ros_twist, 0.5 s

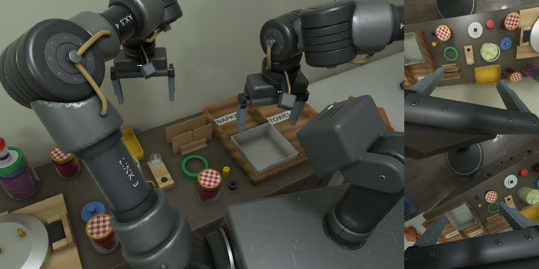R 315 32 376, 0 0 -100, 0 100 0, 110. L 471 281 360, 0 0 -100, 9 100 0, 110. Base. Camera -131 286 855, 67 -16 -73, -21 -98 3

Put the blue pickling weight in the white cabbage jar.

right_twist: {linear: {x: 0.000, y: 0.000, z: 0.001}, angular: {x: 0.00, y: 0.00, z: 0.00}}
right_gripper: {position: 0.110}
left_twist: {linear: {x: -0.002, y: 0.001, z: -0.001}, angular: {x: 0.00, y: 0.00, z: 0.00}}
left_gripper: {position: 0.110}
cmd_vel: {linear: {x: -0.050, y: -0.002}, angular: {z: 0.165}}
